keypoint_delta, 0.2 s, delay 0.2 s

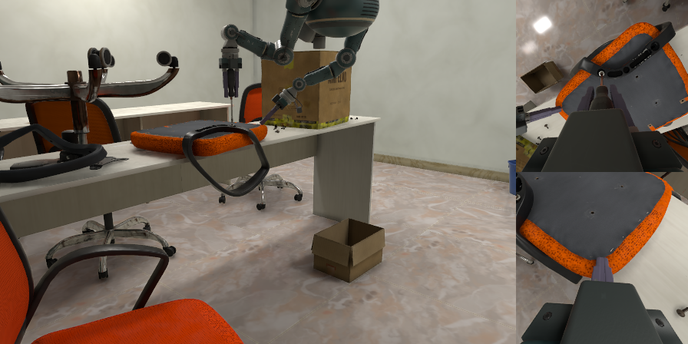R 17 243 1809, -71 71 -1, -2 0 100, 0. L -106 106 1616, -1 100 0, -92 -1 -38, 30. Camera 1075, 0 25 97, 100 1 0

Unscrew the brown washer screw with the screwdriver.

R499509500503504499503504499 L501499498530501533471500471
